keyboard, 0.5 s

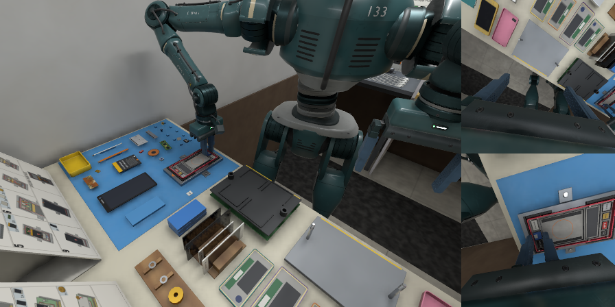R -67 499 645, 0 100 0, -69 0 -72, 19. L 296 260 283, 0 100 0, -92 0 40, 110. Base. Camera 532, 2 62 78, 100 -3 0

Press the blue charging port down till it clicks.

R> s3 x19
